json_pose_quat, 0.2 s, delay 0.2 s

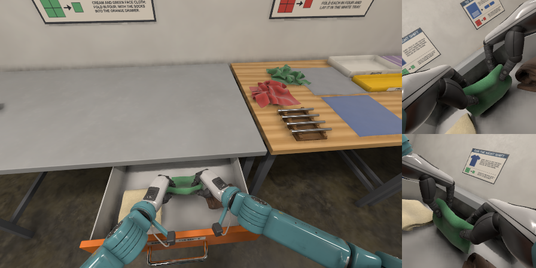R 452 -20 761, 30 48 -82, 84 27 47, 4, tips 17 33 125, 21 52 126, 6 52 127. L 453 65 761, 42 -24 -87, -87 15 -46, 3, tips 16 -33 125, 21 -53 126, 5 -50 126. Base. Head -6 46. Camera 172 -8 1306, 69 -7 -72, -10 -99 0
{"right": {"position": [0.452, -0.020, 0.761], "rotation": [0.006, -0.527, -0.796, -0.296], "gripper": 0.004, "thumb": [0.017, 0.033, 0.125], "index": [0.021, 0.052, 0.126], "middle": [0.006, 0.052, 0.127]}, "left": {"position": [0.453, 0.065, 0.761], "rotation": [0.092, -0.608, 0.753, -0.234], "gripper": 0.003, "thumb": [0.016, -0.033, 0.125], "index": [0.021, -0.053, 0.126], "middle": [0.005, -0.050, 0.126]}, "base": [0.000, 0.000, 0.000], "head": [-0.101, 0.799]}

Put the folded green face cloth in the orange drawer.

{"right": {"position": [0.441, -0.019, 0.749], "rotation": [0.029, -0.547, -0.798, -0.252], "gripper": 0.000, "thumb": [0.021, 0.074, 0.103], "index": [0.018, 0.023, 0.110], "middle": [0.005, 0.035, 0.117]}, "left": {"position": [0.442, 0.066, 0.750], "rotation": [0.060, -0.622, 0.756, -0.197], "gripper": 0.000, "thumb": [0.021, -0.077, 0.103], "index": [0.018, -0.024, 0.111], "middle": [0.006, -0.034, 0.117]}, "head": [-0.102, 0.801]}
